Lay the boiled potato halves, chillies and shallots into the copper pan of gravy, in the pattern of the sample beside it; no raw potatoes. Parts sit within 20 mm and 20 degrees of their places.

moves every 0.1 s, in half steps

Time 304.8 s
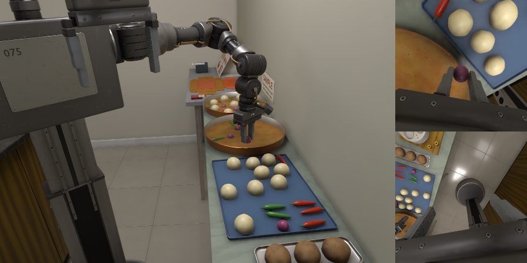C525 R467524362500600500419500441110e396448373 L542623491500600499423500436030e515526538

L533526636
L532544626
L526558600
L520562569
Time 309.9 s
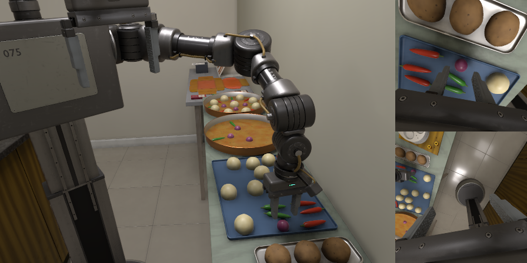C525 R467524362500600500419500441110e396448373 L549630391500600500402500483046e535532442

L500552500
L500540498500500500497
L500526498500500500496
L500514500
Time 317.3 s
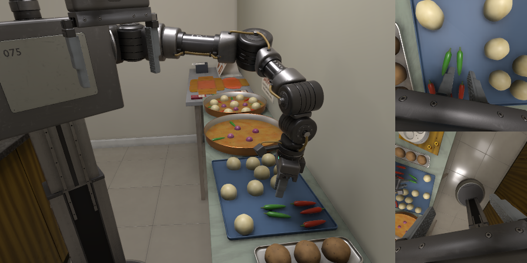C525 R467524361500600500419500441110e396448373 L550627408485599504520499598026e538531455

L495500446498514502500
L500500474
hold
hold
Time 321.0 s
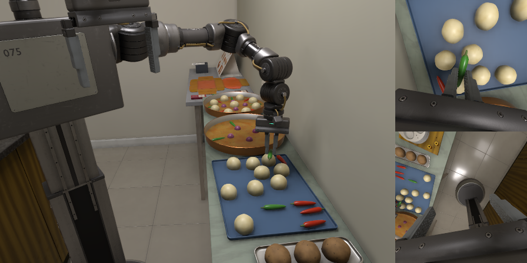C525 R467524362500600500419500441110e396448373 L557623460495599485405500532014e529527518

L519498605500394500500
Re500500502 L519500607500392500500e454482569
L521500612500392500500
L521500614498392500500
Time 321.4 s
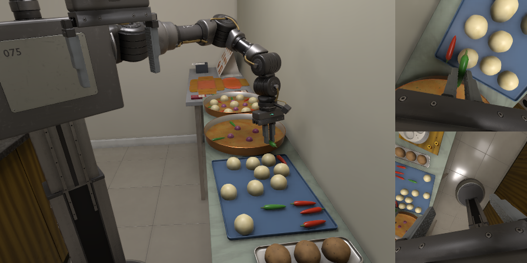C525 R467524362500600500419500441110e396448373 L561623483507599486411500455014e521523531

L522500620500394500500
L524500624500394500500
L526500628500392500500e470496532
L525502636500394500500e470500530
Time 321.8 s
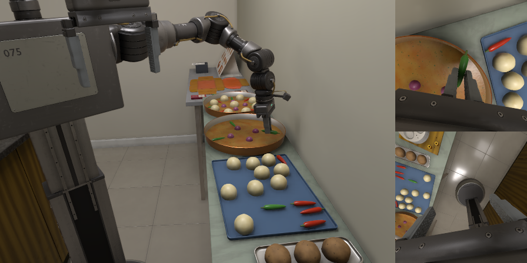C525 R467524362500600500419500441110e396448373 L566623507514599494461500408014e514520540

L527508642500398500500e481502521
L527524644502410500500e496510506
L528540632502428500500
L523558604500456498500
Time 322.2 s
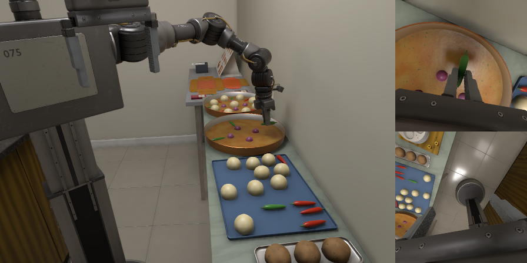C525 R467524362500600500419500441110e396448374 L570626530515599502516500401014e512522541

L518562571500480498500
L510556537
L505542514
L500528504e522504475
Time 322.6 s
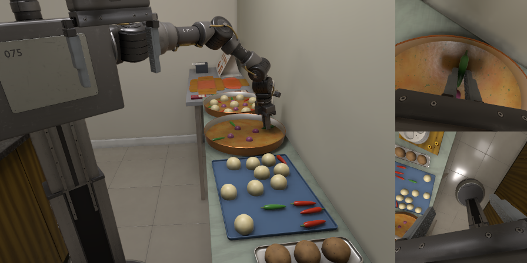C525 R467524362500600500419500441110e396448374 L574637543515599504530500404014e517526535

L498516500502500500512e517500481
L498508500e511498487
L500504498
hold
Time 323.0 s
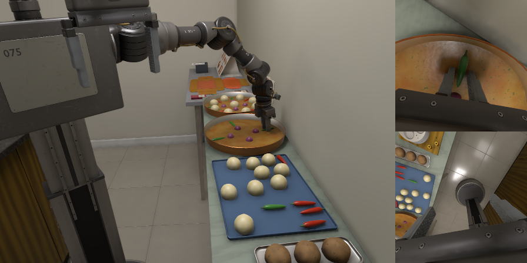C525 R467524362500600500419500441110e396448374 L574640543514599505530501404026e520526533

hold
L498500500
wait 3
L500484500
L498466496500502500500
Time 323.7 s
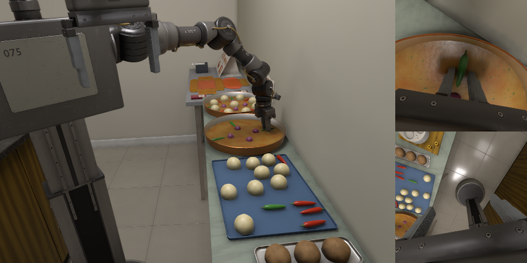C525 R467524362500600500419500441110e396448374 L574641543514599505529501404026e519526533

L495442480500504500500
L489428455500512500500
L483428417504534502500
L477442382508560506500
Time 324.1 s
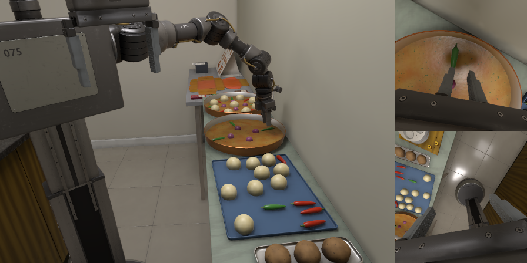C525 R467524362500600500419500441110e396448374 L572628536515599505521501402026e513520540

L473464356509584509500
L471484350511598511500
L471498352511606511500
L473504362511608509500
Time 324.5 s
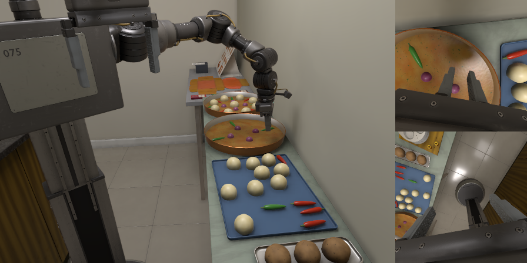C525 R467524361500600500419500441110e396448374 L567623509512599504462508408026e517520535

L474504370509608509500
L474504378509608509500
L476504380507608508500
L476506380507608508500
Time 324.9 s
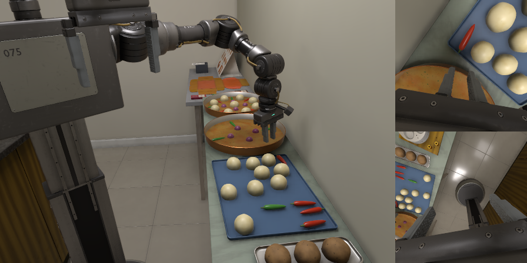C525 R467524362500600500419500441110e396448374 L562624485509600503410509457026e525524525

L478506380505608508500
L476506380506610506500e541524420
L475504382506610506500
L476504380506608506500
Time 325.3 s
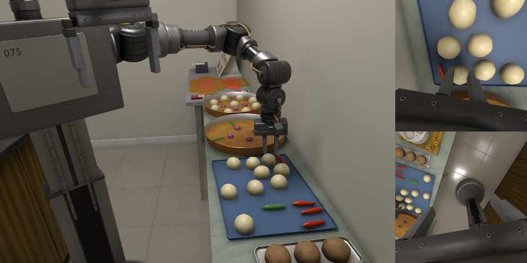C525 R467524362500600500419500441110e396448374 L558625462505600502404505528026e533529511

L474506376504608506500
L474506368502608506500
L473506360502608506500
L471504356502604506500e520508369
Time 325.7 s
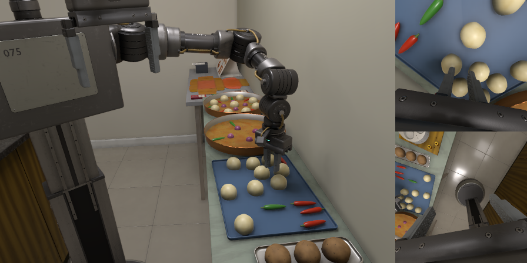C525 R467524362500600500419500441110e396448374 L553627437502600501445500584026e538534490

L471504362500590504500e512506373
L476502374498574502500
L480502407500550502500
L488500439500530500500
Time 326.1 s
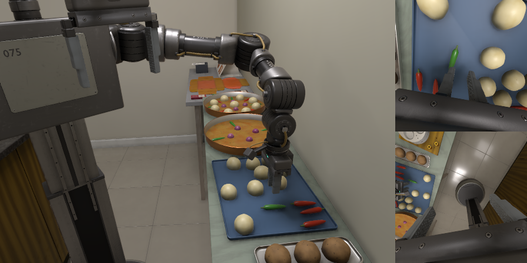C525 R467524361500600500419500441110e396448374 L548627414500600501493499600026e540535468

L494500470
L499500490498504500500
hold
hold
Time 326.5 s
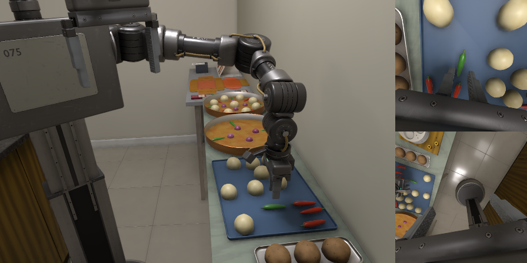C525 R467524362500600500419500441110e396448374 L547627410500600500499500600026e539535464

hold
L498510500
L498524500500498500500
L498542500
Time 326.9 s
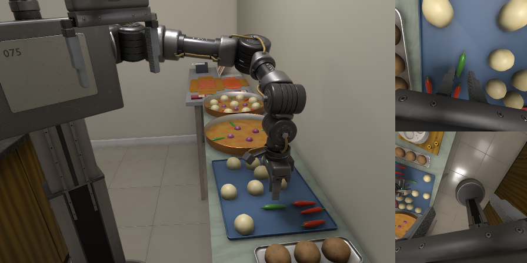C525 R467524362500600500419500441110e396448374 L547629410500600500499500600026e539536464

L500552500
L500550500
L500540500500500500497
L500526500
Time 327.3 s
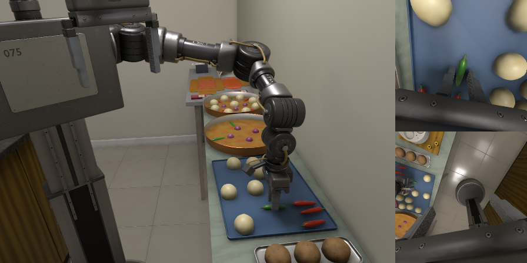C525 R467524362500600500419500441110e396448374 L547638410500600500498500600026e538541462

L500516500498500500496
hold
L500502500500500500497
hold
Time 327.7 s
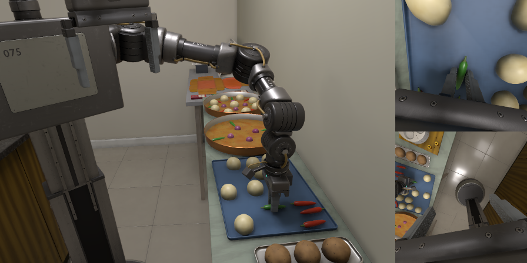C525 R467524362500600500419500441110e396448374 L547640410500600500498500600019e538542462

L500500500500500500497
hold
L500500500500498500497
L498500500
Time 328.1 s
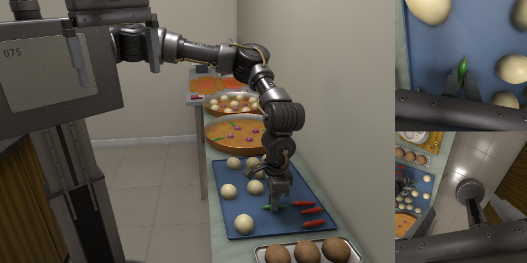C525 R467524362500600500419500441110e396448374 L547641410500600500498500600014e538542462

L498500500500500500500
hold
hold
L500484500
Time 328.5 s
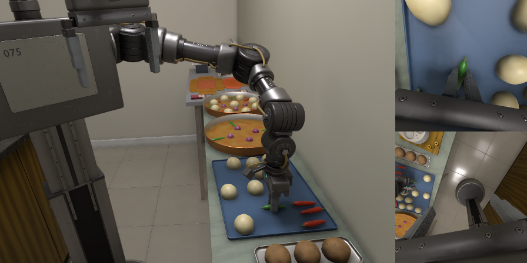C525 R467524362500600500419500441110e396448374 L547641410500600500498500600014e538542462

L500466504
L502440526500496500500
L502424556500488500500
L506426597500468500500
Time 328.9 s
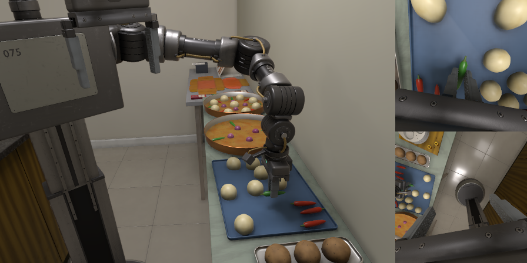C525 R467524361500600500419500441110e396448374 L548629416500600500493500600014e539537469

L508442625500444500500
L511466643500420500500e489472638
L511484647500406500500e479474635
L509496647500398502500e472476626
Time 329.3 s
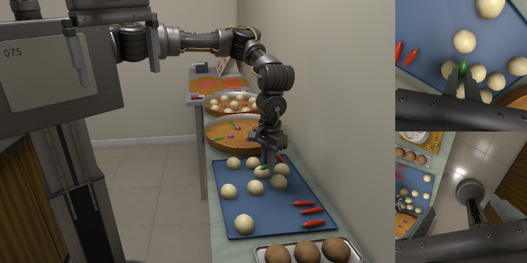C525 R467524362500600500419500441110e396448373 L550623443501600499444501583014e538531494

L507498643500396502500
L507500641502394500500
L509500643502394500500
L511504645502396500500
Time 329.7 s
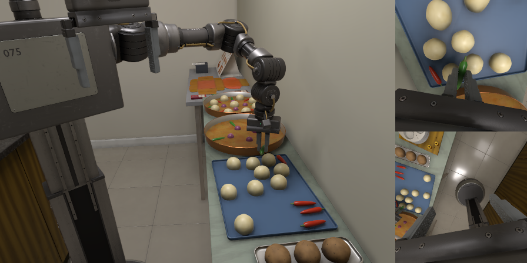C525 R467524362500600500419500441110e396448373 L551623470500600500404500528014e530527516

L511508649500402500500
L509524645500414500500
L507538635500432500500
L506554603500458500500
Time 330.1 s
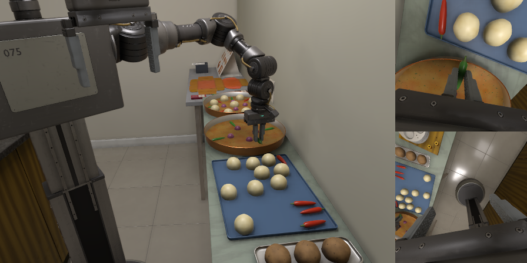C525 R467524362500600500419500441110e396448373 L553628497500600500403500475014e521522531

L506562568500480500500
L502558532
L501546512
L500530500
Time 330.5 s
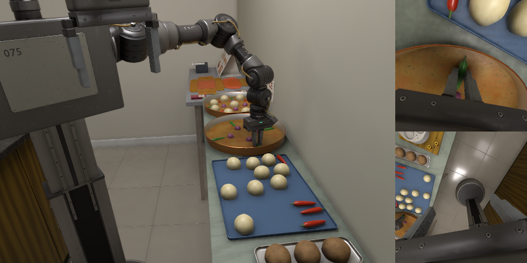C525 R467524362500600500419500441110e396448373 L554638503499600500405500470014e521523530

L500518500500502498512
L498508498
L498504500500500500500
hold
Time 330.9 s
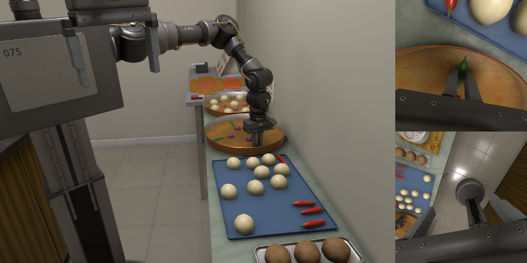C525 R467524362500600500419500441110e396448373 L554640503500600500404500470018e522524529

hold
L500500498
hold
hold
